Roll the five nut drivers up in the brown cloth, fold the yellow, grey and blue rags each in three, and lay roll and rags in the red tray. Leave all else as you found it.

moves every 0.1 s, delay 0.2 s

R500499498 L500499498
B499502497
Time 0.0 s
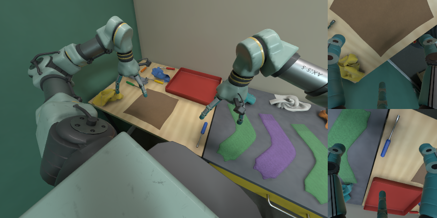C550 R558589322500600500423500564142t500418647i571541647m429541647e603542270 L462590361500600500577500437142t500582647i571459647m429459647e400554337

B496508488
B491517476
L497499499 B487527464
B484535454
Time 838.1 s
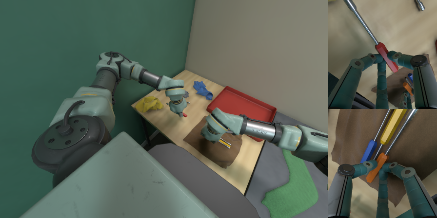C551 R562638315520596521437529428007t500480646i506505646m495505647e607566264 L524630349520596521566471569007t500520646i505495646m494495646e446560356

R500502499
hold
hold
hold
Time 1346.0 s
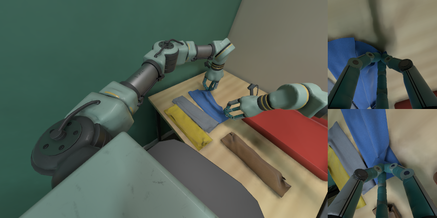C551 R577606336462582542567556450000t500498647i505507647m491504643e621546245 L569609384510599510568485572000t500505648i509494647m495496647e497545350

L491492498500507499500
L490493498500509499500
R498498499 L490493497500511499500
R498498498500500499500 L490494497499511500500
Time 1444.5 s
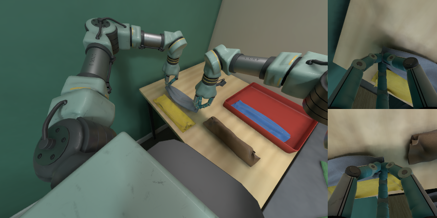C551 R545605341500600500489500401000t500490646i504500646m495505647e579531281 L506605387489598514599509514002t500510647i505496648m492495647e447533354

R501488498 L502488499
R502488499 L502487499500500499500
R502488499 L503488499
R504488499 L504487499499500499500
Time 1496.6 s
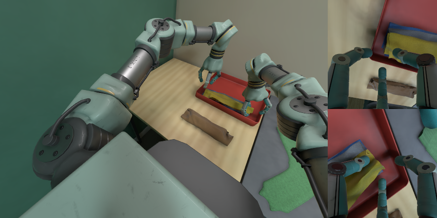C550 R611608337533591476486480403056t500464647i531518646m468518646e576546282 L557593377499600500599501513045t500531646i527485646m474485647e492529349

R500499494
R501499494i502502501
R501498494t500500499
R501498495
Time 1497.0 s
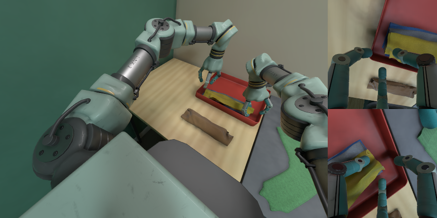C550 R612608336533591476486480403055t500464647i530516646m468518646e577545281 L557593377499600500599501513045t500531646i527485646m474485647e492529349

R501498495i502502501
R501498495i503503501
R501498494
hold
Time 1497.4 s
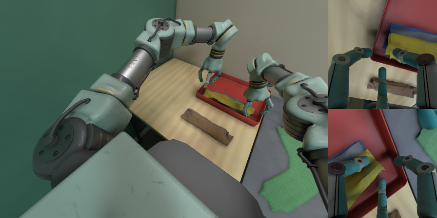C550 R612608336533591476486480403055t500464646i530517646m468518646e578545281 L557593377499600500599501513045t500531646i527485646m474485647e492529349

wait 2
Ri503502500
hold
Ri504502500
Ri503502501
hold
R500497496
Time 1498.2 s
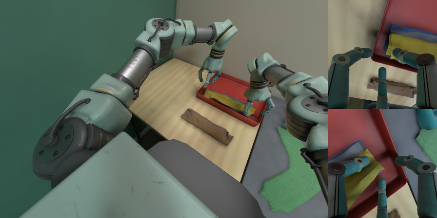C550 R613608335533591476486480403056t500464646i531519646m468518646e579544280 L557593377499600500599501513045t500531646i527485646m474485647e492529349

R500494496501500501500i503501501
R500490495502500502500
R499488495502500503500i499499500
R498487494503499504500
R498487494503498505500
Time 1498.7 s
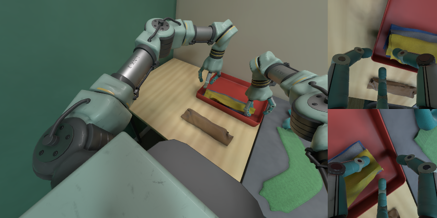C550 R613606335532592477486481403058t500464646i534519647m468518646e580543280 L557593377499600500599501513045t500531646i527485646m474485647e492529349

R497486491505497508500i498499499
R495486488506495510500
R494484486507494512500
R493484485507493512500
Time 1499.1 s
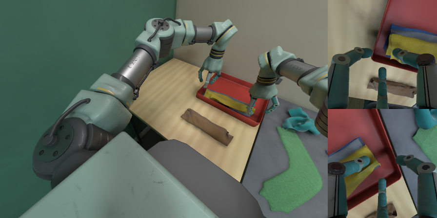C550 R612601334526595482490484402056t500464646i532518647m468518646e586537276 L557593377499600500599501513045t500531646i527485646m474485647e492529349

R494484486507493513500
R494484486507492513500
R494485487507493512500
R494487488506494510500
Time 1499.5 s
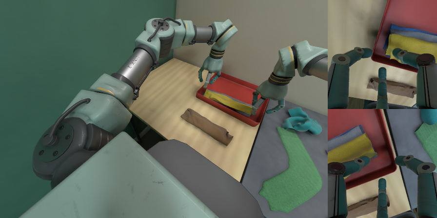C550 R609596330512599492500492400056t500464646i531518646m469518646e599530265 L557593377499600500599501513045t500531646i527485646m474485647e492529349

R495490491504496508500
hold
R499497498501499502500
hold
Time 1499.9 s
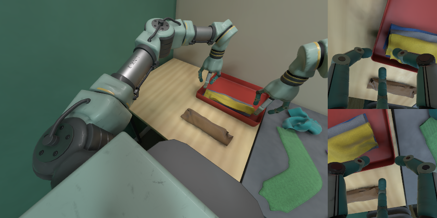C550 R607592327501600500508500400056t500464646i531518646m469518646e607528257 L557593377499600500599501513045t500531646i527485646m474485647e492529350

hold
R499499498
R499499499501499500500t500508500i493496500m507496500 L499499498500501499500t500498500i498501500m503502499
R500500500502496501500t500511500i490494500m510494500 L500500498500503498500t500494498i493504498m508505497
R501501502504493502500t500511500m510495500 L501501497499505496500t500498500i498501500m503502499
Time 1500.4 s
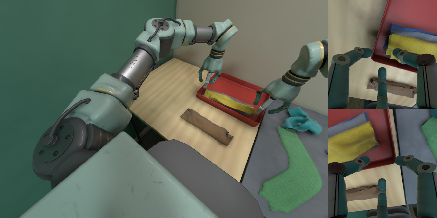C550 R607592327500600500509500400055t500464646i531518646m469518646e608528256 L557593377499600500599501513045t500531646i527485646m474485647e492529349

R501502504506490503500t500503499i495497499m505497499 L502502497499508495500i500500501m499499501
R502503506508488504500t500502500i498499500m502499500 L502502496499511493500t500502501
R502504507509486504500t500503500i496498499m504498499 L503503496499513492500m497498501
R503504508510484505500t500508498i491495497m509495497 L503504496499514492500
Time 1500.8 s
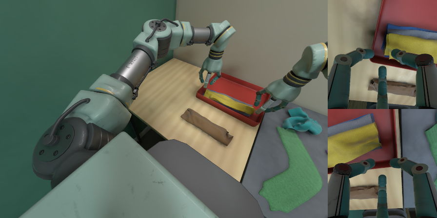C550 R607593328497600505518506402034t500475646i522512646m478512646e609530255 L558594376504600499600496506039t500528646i524486646m477487646e490530350

R502504509510483505500t500501500i498499500m502499500 L504504496498514492500
R502505509510483506500t500498501i502501501m498501501 L504504496498514491500
R503505509510483505500 L504504496498514491500
R503504508511483506500 L503505496498514491500
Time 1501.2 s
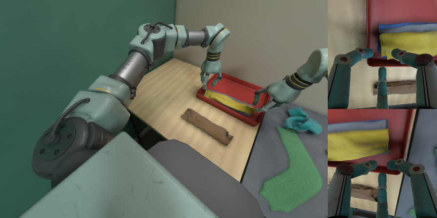C550 R608595332489598515536518408024t500479645i517510645m483510645e612534252 L560596375514599496598486489042t500529646i525486647m475486647e486533353

R502504508511483505500 L504504496499514491500
R502504508511483505500 L503504496499514491500
R502505509510483505500 L504504496499515491500
R503505509510483506500 L504504497498515491500
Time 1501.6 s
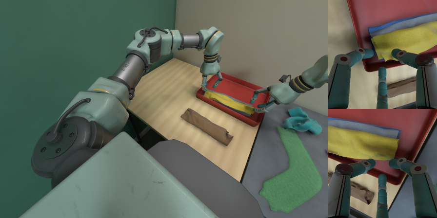C550 R609597336478594524552533421031t500476647i520512646m480512646e614539251 L562598374523597490593475473042t500529646i525486647m475486647e482537354

R502504509510484506500 L504505497498514491500
R502504508509485505500 L503504497498512492500
R501503507508487504500 L502503496499511493500
R501503505507489503500 L502502497499509495500
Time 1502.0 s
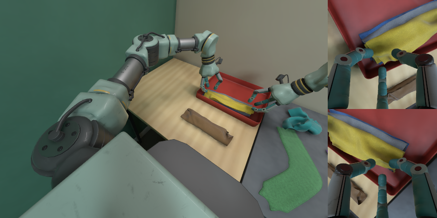C550 R610599340466589530564545438031t500476647i520512646m480512646e613545253 L564600373531593483583464457042t500529646i525486647m475486647e480541355

R500501503506491502500 L502501497500507496500
R500500501504494502500 L501501498500505497500
hold
hold
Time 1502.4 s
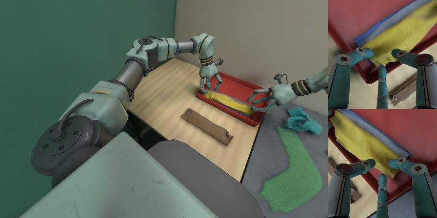C550 R611600342458585532570552452031t500476647i520512646m480512646e610548257 L565601372535591478575459449042t500529646i525486647m475486647e479544355

L500498498
hold
hold
R499501497t500499500i502501500m499501500 L500500498t500501500i501499500
R499503497 L499502498
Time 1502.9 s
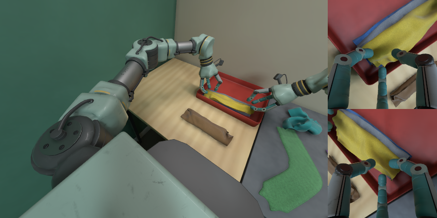C550 R611600343457584532570553453031t500476647i520512646m480512646e609548258 L565601372536591478574458448042t500529646i525486647m475486647e479544356

R498505497 L500504498
R498505497 L500504499
R498505497 L500504499
R499506497 L500505498
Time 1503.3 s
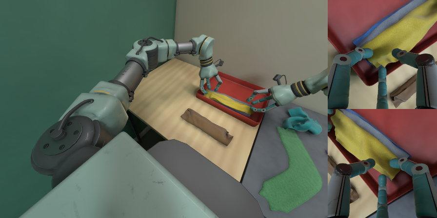C550 R611601343457585532570553453033t500475647i522512646m479512646e609549258 L565602372536591478574458448043t500530646i525485647m475486647e479545356

R499506497 L500505498
R499506497 L500505498
R498506497 L500504499501500499500
R498506497 L500505499
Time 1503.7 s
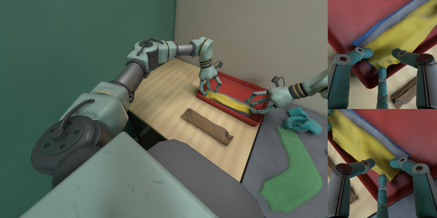C550 R611604343457585532570553453034t500475647i522513646m479513646e609551258 L565605372536591478574458448043t500530646i526485647m475486647e479546356

R498506497 L499504499
R498505497 L499504498
R499505497500501499500 L500503498
R499503497 L500503498
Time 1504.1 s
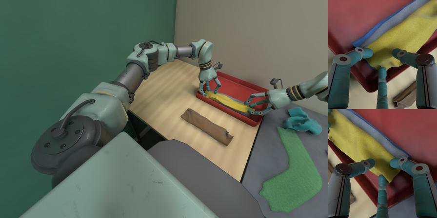C550 R610606342457585532570553453034t500475647i522513646m479513646e609552258 L565607372536591479574458447043t500530646i526485647m475486647e479548356

R499502498
hold
Ri500500501
Rm499500501
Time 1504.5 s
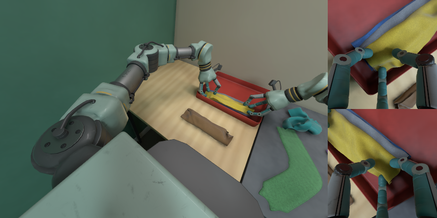C550 R611608342458585532570553452033t500475647i522512646m479512646e609553257 L565608372537591479574458447043t500530646i525485647m475486647e479548356

hold
Lm499499500
Ri500501500
Rt500496500i504503500m497503500 Lt500504500i504498499m495497500
R498498497t500488500i512508500m488508500 L501499499t500507500i508496499m491495500
R497498497500501501500t500483500i520512500m481512499 L502499500i509495499m490495500
Ri520513499m481512499 L502498500i508496500m490495500
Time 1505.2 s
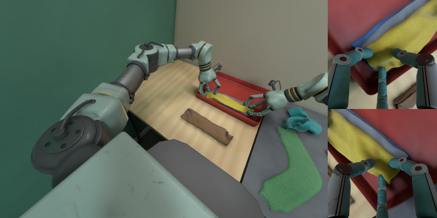C550 R611608343458585532570553452034t500475647i521512647m478512647e609553257 L565608372536591479574458447044t500530646i526485647m475485646e479548356

R497498497500502500500i516511499m486509499 L501498500m492496500
Ri511509499m498501500 L501498500i504498501
R497498497500502500500m504497501 L501499500i502498501
Ri504505501 L501499500i501498501
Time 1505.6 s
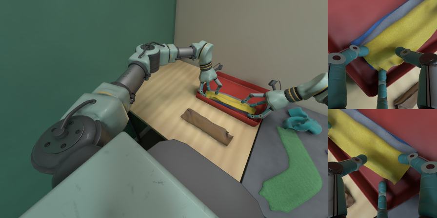C550 R610608342458585533569553452073t500458647i539521646m459524646e610553257 L566608373536591479574458447059t500536646i534482646m468481646e480548355

R497499498i501504501 Li500499501m498499501
R497499498500501500500i499503501m502499500 Li499499501
Ri497502501 Li498499501m501500501
R497499498500501500500i496501501
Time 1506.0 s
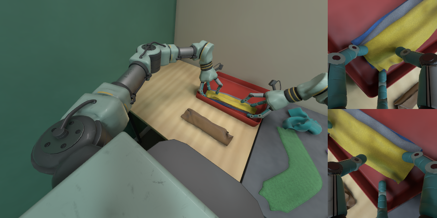C550 R609607342458585533569553451074t500458647i544524646m462522647e611553255 L567608373536591478574458447062t500537646i535481646m464480646e482548355

R497498498i495500501 Li498499500m503502500
R497498498499501501500i495500501 Lm503502500
R496498498i495500501 Lm503502500
Ri495500501
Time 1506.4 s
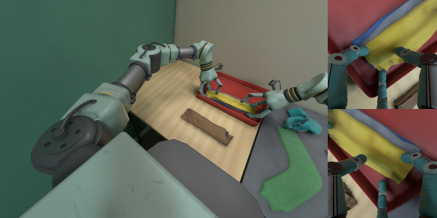C550 R609607342459585534568553450072t500458647i541524646m463521647e612553254 L567608373536591479574458447061t500537646i533481647m465480647e481548355

R497499498500501500500i496499500 Li499500500
Ri497499500
hold
hold
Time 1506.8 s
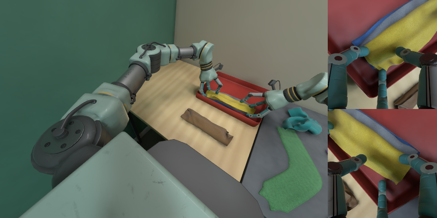C550 R608607342459585534568553449069t500458647i537523647m463521647e612553254 L567608373537591479574458447058t500537646i532481647m468482647e481548355

R499496498t500504500i495497500m504498500 L499496499t500496500i496502500m505503500
R499494498t500512500i489493500m511494500 L499494499t500488500i489506500m511506500
R499491498t500512500i489493500m511494500 L500491498i489507500m511506500
R499490498t500512500i491493500m511494500 L500490498t500492500i493505500m504502499
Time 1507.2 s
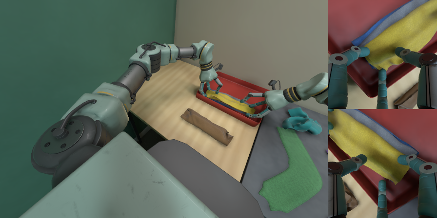C550 R608607342459585534567553448064t500460647i534521647m465520647e612553254 L567608373536591479574458447053t500534646i530482647m470483647e481548355

R499488498t500506500m505497500 L500488498t500493498i490506496m511506496
R499488498t500502499i497498499m502499499 L499488499t500497500i497502499m504502499
R500489498t500505498i492496497m507496497 L500488499499500500500t500494498i492505497m508505497
R501490499t500501500i499500500m502499500 L500490500t500487494i483510491m516510491
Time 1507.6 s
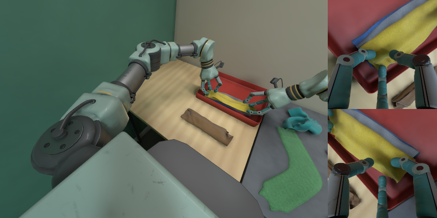C550 R608604342459585534567553448039t500473647i524513647m476514647e612551254 L567604373536591479574458448028t500523646i519489645m481489645e481547355

R503493500 L501493502498500498500t500498499i498501499m503502499
R505495502 L501495504497500497500t500494498i493504497m508504497
R506498502500499500500i502501500 L501498505496500497500t500508504i511493506m490494506
R506499503 L502499505496500497500
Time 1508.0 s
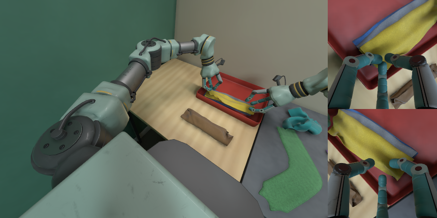C550 R609601343459585534567553448035t500474646i521512647m478513646e612549255 L567601374537590477573456448008t500515643i509495641m491495641e482545355

R505500501 L501500504497499497500t500507503
R503499500499500500500 L501499503i504498502
R501499499
L500498499500500499500
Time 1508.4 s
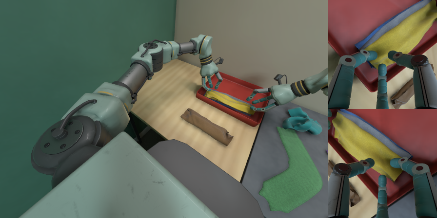C550 R612601344459585533568553449036t500474647i523513646m478513647e608549259 L568602376541587473572451451025t500521646i518490646m483490646e484547354

hold
hold
hold
hold
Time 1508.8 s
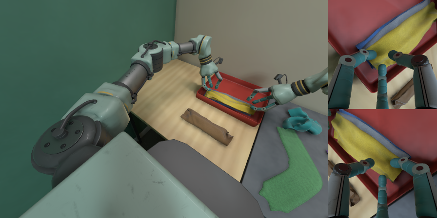C550 R612601345459585533568553448036t500474647i523513646m478513647e606549261 L569601376542587473572450451027t500522646i519489647m482490646e484547354

hold
R497499496
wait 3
R499500497 L499500498
R500502497501499500500 L500502498
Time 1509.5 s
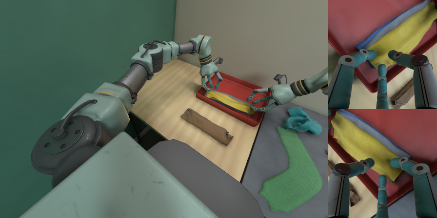C550 R612601344459585533567553448036t500474647i523513646m478513647e607549260 L569601376542587473572450451027t500522646i519489647m482490646e484547354

R500504497 L500504499
R500505497500498500500 L501505499
R500505497 L500505499
R499505498 L500505498
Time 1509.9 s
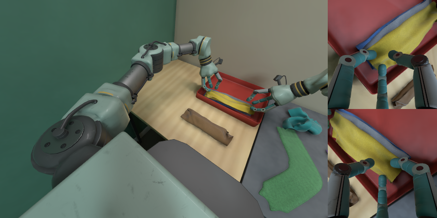C550 R613603344458585533568553449036t500474647i523513646m478513647e606549261 L569603377542587473572450451027t500522646i519489647m482490646e484548354

R499505497 L499505498
R498505496 L500504498
R499505495 L500505498
R498505496 L500505498
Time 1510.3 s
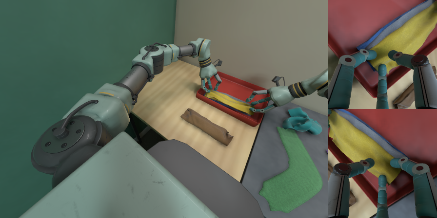C550 R613605345458585532569553450036t500474647i523513646m478513647e603551264 L569605377542587473572450451027t500522646i519489647m482490646e484549354

R498505496 L499505498
R497505497 L499505498
R497504496 L499504498
R497503496 L499504498
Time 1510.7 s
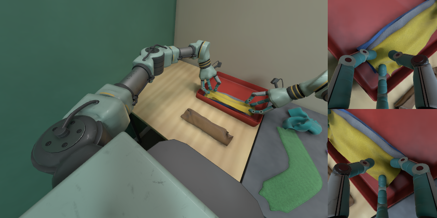C550 R613607345458585532569553450036t500474647i523513646m478513647e602552265 L569607377542587473572450451027t500522646i519489647m482490646e485551354

R498502496m499500500
R498501496
Rm499501500 Lm499499501
Lm499498501
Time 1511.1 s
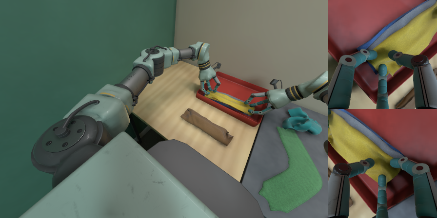C550 R614608345458585532569553450035t500474647i522513646m478512646e602553265 L569609377542587473572450451026t500522646i518490646m482490646e485552354

Rm498502501 Li501498500
Ri500501501m498503501 Lm498498501
hold
Rt500496500i504504501m494506501 Lt500504501i505495501m494495501
R496499496t500492500i509506500m489508501 L499499497t500506500i508494500m491493500
R495499495i510507500m488509501 L499499496500501500500i509493501m491493500
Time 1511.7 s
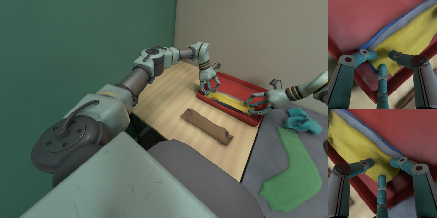C550 R613609345458585532569553450035t500474647i522512647m478512646e602553265 L569609377542587473572450451026t500522646i518490646m482490646e485552354

R495499495501501500500i510507500m489508501 L499499496i509494501m492494500
R495499494i508505501 L499499496501502500500i508494502m494496501
R495499495i506504501 L499499496
R495499495500501500500 L499499497i506495502
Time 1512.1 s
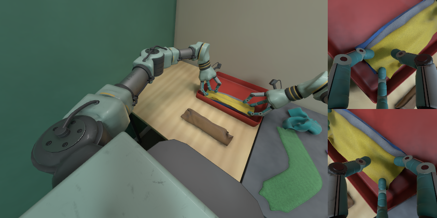C550 R613608344458585532568553450054t500466647i530517646m468518646e604553263 L569609376542586472571450451041t500528646i523486645m474484646e485552354

Ri502503501m499502501 L499499497500501500500i506496502m497499501
Rm501500500 Lm498500501
Ri499502501m504497500 Lm499500501
Ri498501500m505496499 L499500499i504497502m500501501
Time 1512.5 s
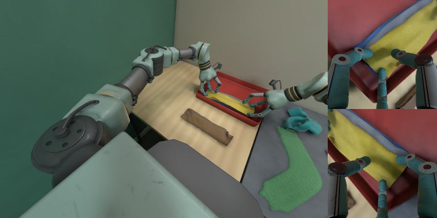C550 R611608344459585533568553449060t500466647i534519647m465521647e608553259 L569608375541587472570450449044t500528646i526485646m473483646e484551354

Ri497501500 Li503498502m501501501
Ri497501500
Ri497501500 Li502498501m501501500
Ri497501500 Lm501501500
R498499497i497501500 Lm501501500
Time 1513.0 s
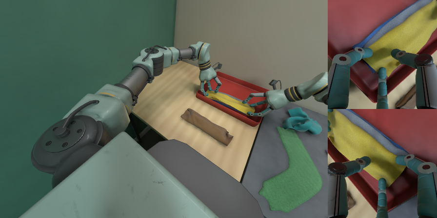C550 R611608344459585533568553449054t500466647i532518647m470518646e608553259 L569608375541587472570450449043t500528646i526485647m474485647e484551354

Ri497501500 Li501498501m502501500
hold
Ri498501500 Lm501500499
Lm501500499
Li501498500
Li500498500
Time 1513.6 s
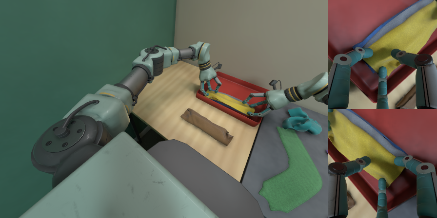C550 R611608344458585533568553449052t500466647i529517647m470517646e608553259 L569609375541587472570450449040t500528646i525486647m476486646e484551354

R498498498 L499498498
L499497498
R497497497
R497498495i499500500
R496498494 L498498497i500499500
R495498493
R494499492i501500500 L497499496
